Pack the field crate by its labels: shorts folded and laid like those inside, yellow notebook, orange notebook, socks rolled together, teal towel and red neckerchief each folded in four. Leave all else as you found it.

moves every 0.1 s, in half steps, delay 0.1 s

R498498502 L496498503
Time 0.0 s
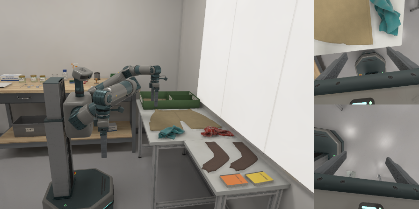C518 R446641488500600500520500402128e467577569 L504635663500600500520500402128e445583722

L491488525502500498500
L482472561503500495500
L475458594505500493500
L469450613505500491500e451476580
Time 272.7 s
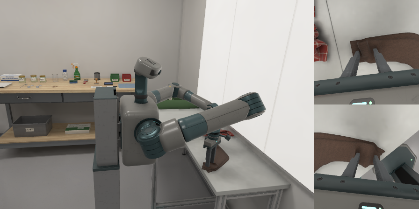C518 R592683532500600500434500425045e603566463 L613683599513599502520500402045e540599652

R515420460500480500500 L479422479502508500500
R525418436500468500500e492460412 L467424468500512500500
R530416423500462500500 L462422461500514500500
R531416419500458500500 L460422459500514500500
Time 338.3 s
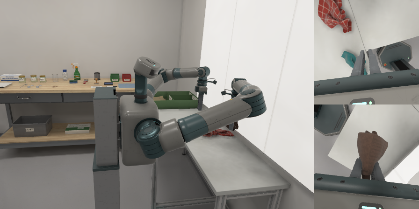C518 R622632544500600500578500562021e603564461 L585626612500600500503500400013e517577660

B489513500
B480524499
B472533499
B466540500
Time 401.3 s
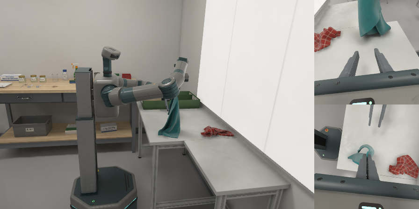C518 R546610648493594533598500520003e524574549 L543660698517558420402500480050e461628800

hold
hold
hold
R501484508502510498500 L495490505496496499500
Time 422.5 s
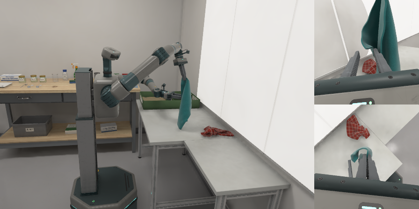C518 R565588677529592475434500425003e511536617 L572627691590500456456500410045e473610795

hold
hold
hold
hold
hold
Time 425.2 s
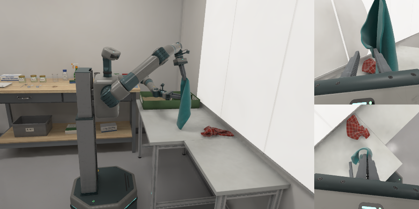C518 R565588677529592475434500425003e511536617 L569627692590500456456500410045e472610796

hold
hold
hold
hold
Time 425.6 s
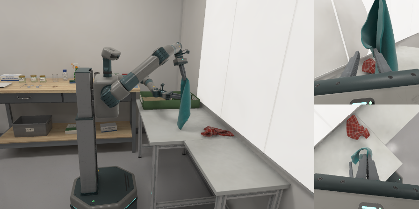C518 R565588677529592475434500425003e511536617 L569627692590500456456500410045e472610796

hold
hold
hold
hold
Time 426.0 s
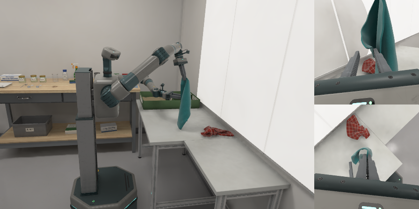C518 R565588677529592475434500425003e511536617 L569627692590500456456500410045e472610796

hold
hold
hold
hold
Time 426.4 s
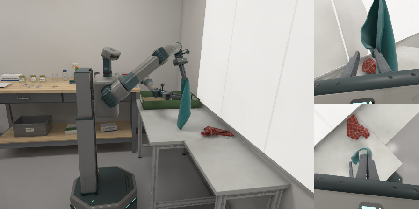C518 R565588677529592475434500425003e511536617 L569627692590500456456500410045e472610796

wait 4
L493500481
L487502463e526498480
L481500450
L481496450
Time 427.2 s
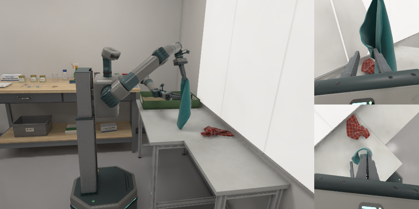C518 R565588677529592475434500425003e511536617 L568628689590500455455500410045e473610795

L487494463
L493496479
hold
hold
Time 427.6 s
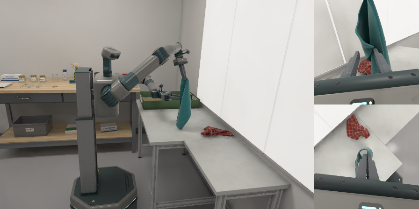C518 R565588677529592475434500425003e511536617 L566627683590500456456500410045e478610791

hold
hold
L498498498
hold
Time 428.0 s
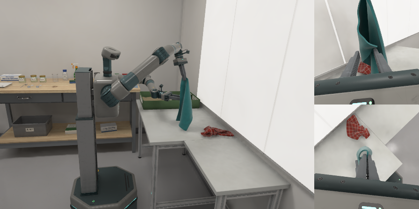C518 R565588677529592475434500425003e511536617 L566627683590500456456500410045e478610791

hold
hold
hold
hold
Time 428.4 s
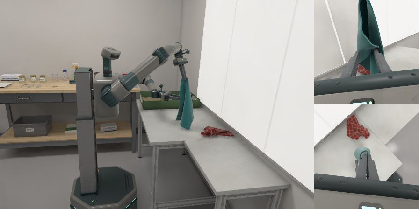C518 R565588677529592475434500425003e511536617 L566627683590500455455500410045e478610791

hold
hold
hold
hold
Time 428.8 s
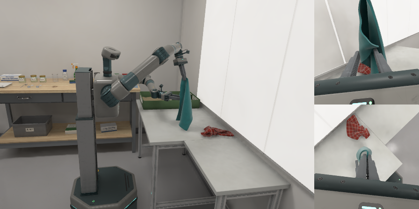C518 R565588677529592475434500425003e511536617 L566627683590500455455500410045e478610791

hold
hold
hold
hold
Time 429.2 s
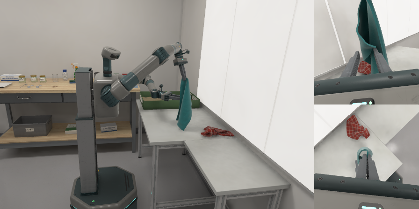C518 R565588677529592475434500425003e511536617 L566627683590500456456500410045e478610791

hold
hold
hold
hold
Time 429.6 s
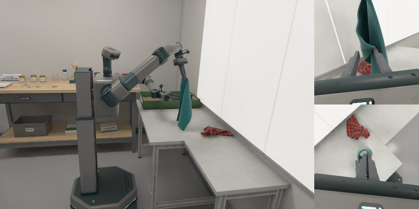C518 R565588677529592475434500425003e511536617 L566627683590500456456500410045e478610791

hold
hold
hold
hold
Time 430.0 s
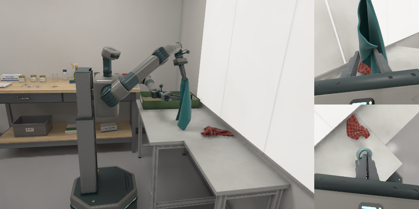C518 R565588677529592475434500425003e511536617 L566627683590500455455500410045e478610791

hold
hold
hold
hold
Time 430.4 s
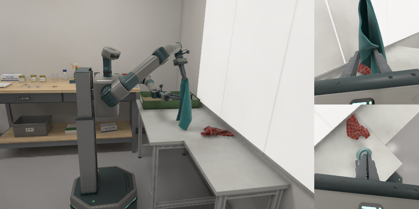C518 R565588677529592475434500425003e511536617 L566627683590500455455500410045e478610791

hold
hold
hold
hold
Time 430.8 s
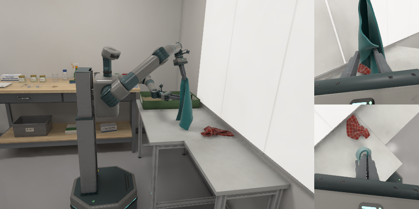C518 R565588677529592475434500425003e511536617 L566627683590500455455500410045e478610791

hold
hold
hold
hold
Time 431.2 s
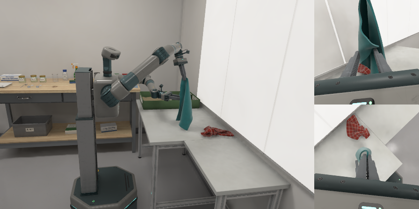C518 R565588677529592475434500425003e511536617 L566627683590500455455500410045e478610791

hold
hold
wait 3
L497516510
L497536525
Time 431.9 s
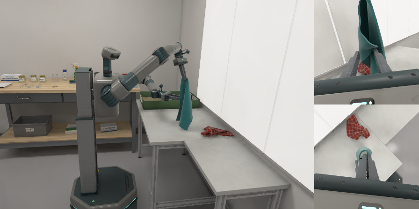C518 R565588677529592475434500425003e511536617 L566627683590500455455500410045e478610791

L495552539e467538523
L492554544
L481540555
L466520563
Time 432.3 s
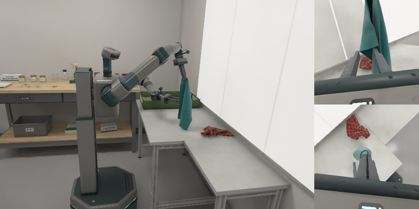C518 R565588677529592475434500425003e511536617 L565636691590500456456500410045e471616796

R497498496 L454506573e418502552
R497498496502498500500 L448498576e410498553
R495498497500486502500 L446498576e408494549
R497498496501470504500 L448500572e409498543
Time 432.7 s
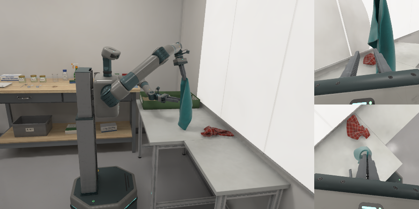C518 R565588677529592475435500424003e511535616 L558637702590500456456500410045e461616803

R495498497501458506500 L446500548
R495498497501452506500e509500460 L445502522
R495498495501452506500 L444502502
R495498497501450506500 L445502494
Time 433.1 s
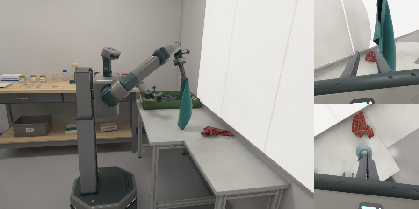C518 R565588677531593482454498411003e512535611 L550638710590500456456500410045e447616810

R494498497501450506500 L443502494
R494498497501450506500 L443502494
R494498497501450504500 L443504494e471506508
R495498497501450504500 L447504493e475504508
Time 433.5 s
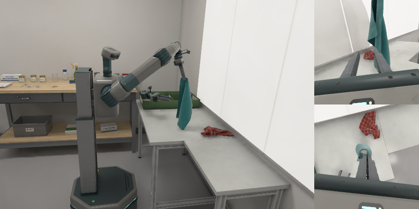C518 R564588677532594491480498402003e514536604 L540638710590500456456500410045e441617812

R495498497501450506500 L461502493
R495498495501452506500
R495498497501452506500e516516469 L492498497
R495498497501452504500
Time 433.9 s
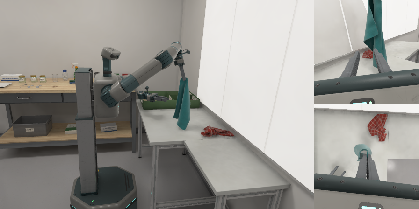C518 R563588677530595500509498400003e516539598 L534639709590500456456500410045e438618813

R494498497501450506500
R494498497501450506500
R495498497501450506500
R495498497501450504500
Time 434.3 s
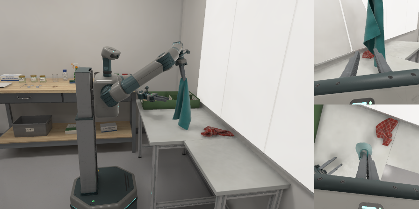C518 R563588677526596509536499407003e519541592 L534639709590500456456500410045e438618813

R495498497497452505500
R494498497495452505500e509514505
R494498499491454505500
R492500501488454504500
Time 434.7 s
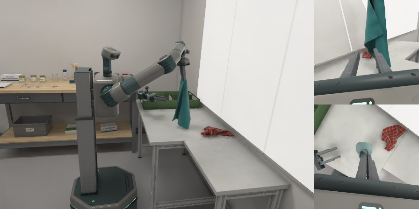C518 R562588677520597513561499420003e521545590 L534639709590500456456500410045e438618813

R494498501488454504500
R494498501488452504500
R494498499488452504500
R494498499488454504500
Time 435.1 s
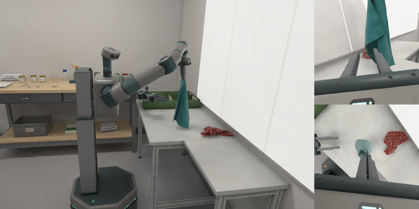C518 R562588677514598511580496440003e522547594 L534639709590500456456500410045e438618813

R494498499488454504500
R494498499489454506500
R494498501489452506500
R494498501488452504500e501506534
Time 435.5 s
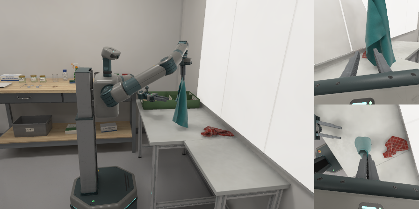C518 R561588678508599508593495463003e523549598 L534639709590500456456500410045e438618813

R494500499488454504500
R492498499488454504500e493494533
R492498499489454506500e489490534
R494498499489454506500e489492536
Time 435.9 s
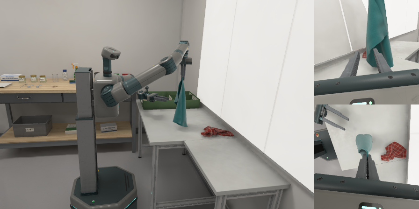C518 R560588678504600503599496490003e523549603 L534639709590500456456500410045e438618813

R494498499488454504500e489490536
R496498501488454502500e485488534
R498496502487456496500
R499498506484460488500e477476538
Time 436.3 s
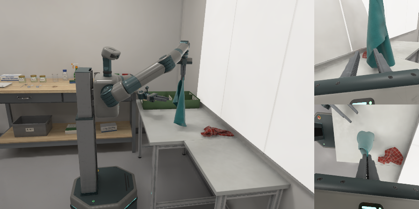C518 R560588679502600497599499516003e521547608 L534639709590500456456500410045e438618813

R501498508481464482500e471470536
R501498510479464479500e471470536
R503496510481464478500e478478531
R503498510481464478500
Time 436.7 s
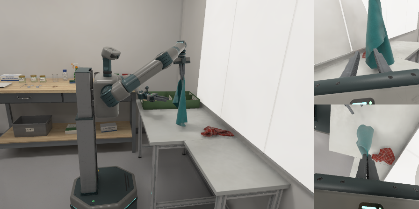C518 R560588680512598487593493537003e517542613 L534639709590500456456500410045e438618813

R505498509481466478500
R505498509481466478500
R503498510481464478500
R503498510481464478500
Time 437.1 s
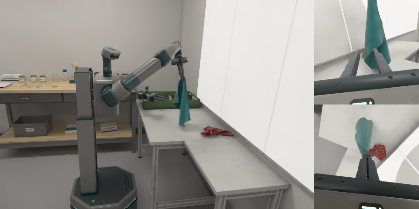C518 R561588682527594480582488556003e514539617 L534639709590500455455500410045e438618813

R503498510481464478500
R503496510481466478500
R503496510481466478500e485486508
R503498510479464479500
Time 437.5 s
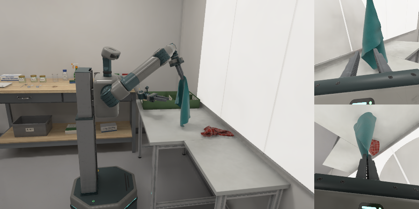C518 R562588685544587476566487574003e512537618 L534639709590500455455500410045e438618813

R503498510479464479500
R503498510481464478500
R503498510481464478500
R503498510481464478500
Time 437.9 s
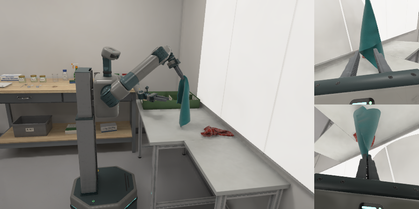C518 R563588687557579477550489586003e510535618 L534639709590500455455500410045e438618813

R503498510481464478500
R503498510481466478500
R503498510481466480500e491488495
R503498508481468480500
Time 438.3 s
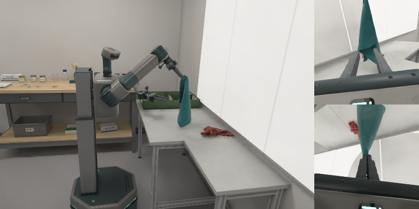C518 R564588689571568481530495595003e509533617 L534639709590500455455500410045e438618813

R501496506486476486500
hold
hold
hold
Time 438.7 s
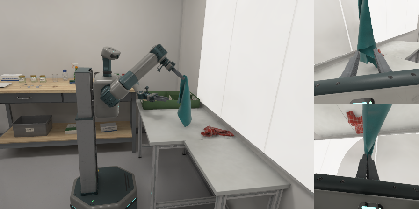C518 R565588690577562486518500598003e507531616 L534639709590500455455500410045e438618813

hold
hold
hold
hold
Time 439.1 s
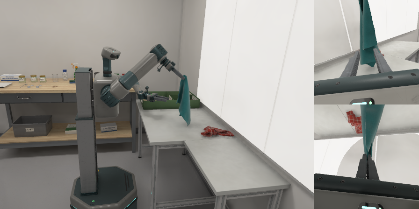C518 R565588690578562486518500598003e507531616 L534639709590500455455500410045e438618813

hold
hold
hold
hold
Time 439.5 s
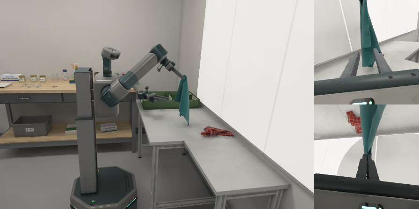C518 R565588690577562486518500598003e507531616 L534639709590500455455500410045e438618813

hold
hold
hold
hold
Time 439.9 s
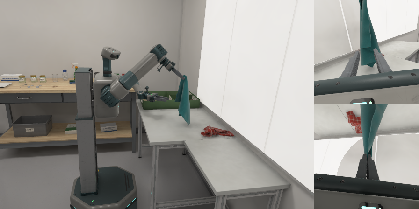C518 R565588690577562486518500598003e507531616 L534639709590500455455500410045e438618813

hold
hold
hold
hold
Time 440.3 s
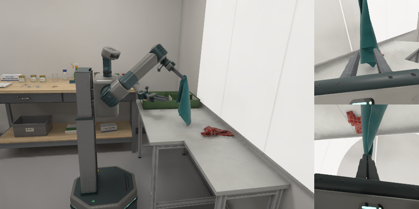C518 R565588690577562486518500598003e507531616 L534639709590500455455500410045e438618813

hold
hold
hold
hold
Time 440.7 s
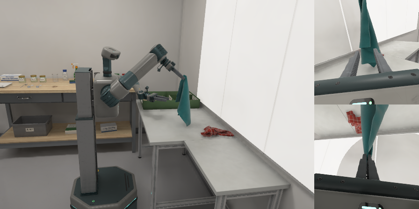C518 R565588690577562486518500598003e507531616 L534639709590500455455500410045e438618813

hold
hold
hold
hold
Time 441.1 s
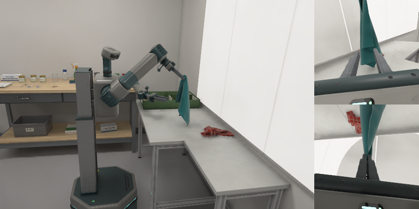C518 R565588690577562486518500598003e507531616 L534639709590500456456500410045e438618813

hold
hold
hold
hold
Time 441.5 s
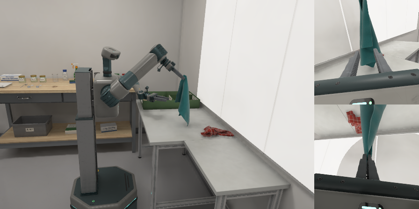C518 R565588690577562486518500598003e507531616 L534639709590500455455500410045e438618813

hold
hold
hold
hold
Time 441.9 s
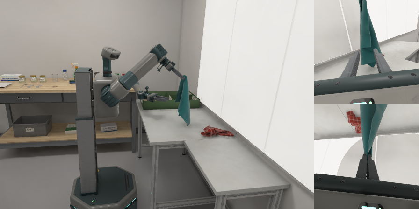C518 R565588690577562486518500598003e507531616 L534639709590500455455500410045e438618813

hold
hold
hold
hold
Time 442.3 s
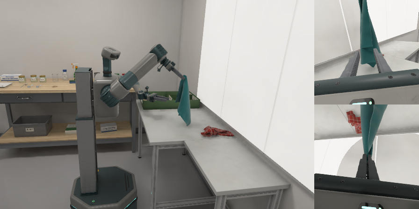C518 R565588690577562486518500598003e507531616 L534639709590500455455500410045e438618813

hold
hold
hold
hold
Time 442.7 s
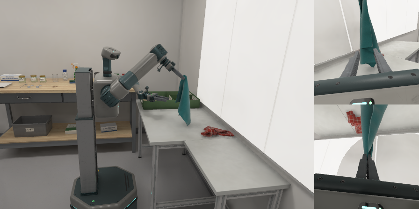C518 R565588690577562486518500598003e507531616 L534639709590500455455500410045e438618813

hold
hold
hold
hold
